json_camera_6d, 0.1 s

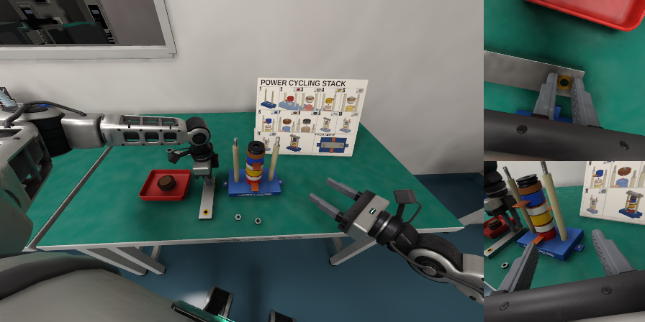R 214 78 426, -60 -44 67, 79 -44 42, 68. L -119 66 579, 0 70 72, -4 -72 70, 19. Base. Head 17 46. Camera 490, 0 -70 -72
{"right": {"position": [0.214, 0.078, 0.426], "rotation": [-0.103, -0.782, -0.615, 0.793, -0.437, 0.423], "gripper": 0.068}, "left": {"position": [-0.119, 0.066, 0.579], "rotation": [-0.999, 0.029, -0.027, -0.040, -0.717, 0.696], "gripper": 0.019}, "base": [0.000, 0.000, 0.000], "head": [0.305, 0.801]}

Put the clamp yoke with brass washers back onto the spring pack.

{"right": {"position": [0.214, 0.078, 0.426], "rotation": [-0.103, -0.782, -0.615, 0.793, -0.437, 0.423], "gripper": 0.068}, "left": {"position": [-0.119, 0.067, 0.579], "rotation": [-0.999, 0.031, -0.028, -0.042, -0.717, 0.696], "gripper": 0.035}, "base": [0.000, 0.000, 0.000], "head": [0.303, 0.798]}
